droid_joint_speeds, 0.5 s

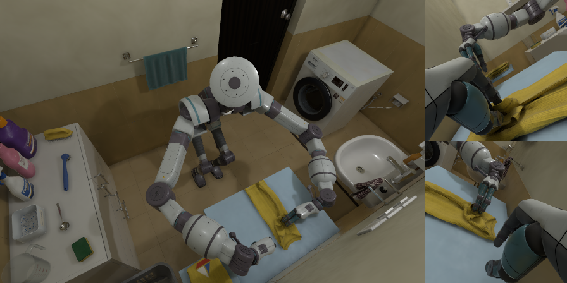R joints 118 46 -72 76 120 -71 -55, 856 -197 927, 2 18 -98, 16 97 18, 16, tips 21 32 153, 23 83 155, 9 54 93. L joints 100 41 -66 82 137 -55 -74, 810 38 839, 1 -60 -80, -3 80 -60, 7, tips 21 -46 152, 30 -73 155, 6 -73 154. Torso joints 285. Base. Camera 864 -553 2055, -48 32 -82, 48 88 6

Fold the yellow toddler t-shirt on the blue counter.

[0.00, 0.00, 0.00, 0.00, 0.00, 0.00, 0.00, 0.87, 0.000, 0.000, 0.000, 0.000, 0.000, 0.000, 0.000, 0.000, 0.000, 0.02, 0.00, -0.02, 0.01, -0.03, 0.00, 0.03, 0.79, 0.000, 0.003, 0.000, 0.000, 0.000, -0.002, -0.001, -0.006, 0.000, 0.000, 0.000, 0.000, 0.000]
